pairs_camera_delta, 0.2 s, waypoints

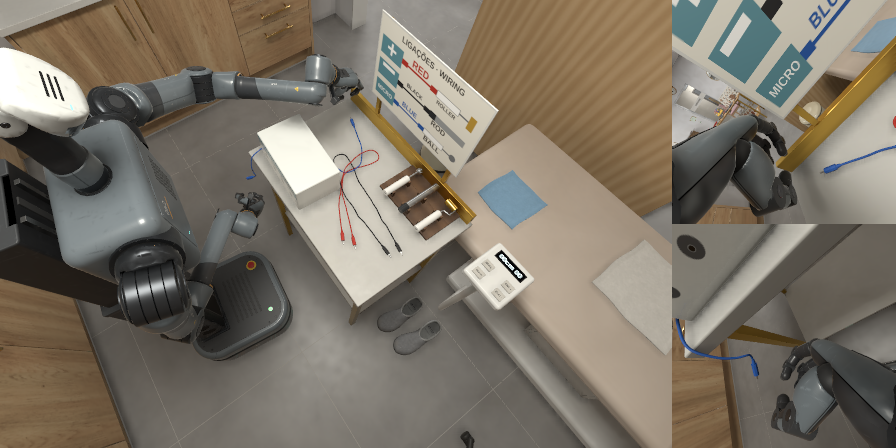R -345 -112 1259, -64 -56 52, 61 5 79, 10, tips 18 28 107, 26 65 109, 6 44 75, -13 40 67. L 36 -445 1159, -5 20 98, -84 52 -15, 10, tips 18 -28 107, 26 -65 109, 6 -44 75, -13 -40 67. Base. Camera 1827, 0 -40 -92

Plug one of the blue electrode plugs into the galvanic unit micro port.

R: position x=+0 y=-15 z=+43 rotation rx=-11.0 ry=-8.6 rz=+8.8 grip=+1 thumb thumb_x=+0 thumb_y=+0 thumb_z=+0 index index_x=+0 index_y=+0 index_z=+0 middle middle_x=+0 middle_y=+0 middle_z=+0 ring ring_x=+0 ring_y=+0 ring_z=+0 | L: position x=+0 y=+0 z=+1 grip=+1 thumb thumb_x=-1 thumb_y=+0 thumb_z=+1 index index_x=+0 index_y=+0 index_z=+0 middle middle_x=+0 middle_y=+0 middle_z=+0 ring ring_x=+0 ring_y=+0 ring_z=+0 | base forward=+0 left=+0 turn_left=+0.1
